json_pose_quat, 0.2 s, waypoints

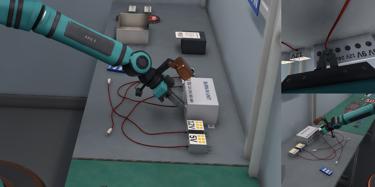R 677 408 852, 67 29 -68, -39 92 0, 11. Camera 1134 -1002 1684, -35 81 -48, 91 42 3
{"arm": {"position": [0.677, 0.408, 0.852], "rotation": [0.392, -0.183, 0.898, 0.080], "gripper": 0.011}}

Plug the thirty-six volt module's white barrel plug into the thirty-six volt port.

{"arm": {"position": [0.678, 0.408, 0.851], "rotation": [0.394, -0.183, 0.897, 0.080], "gripper": 0.000}}
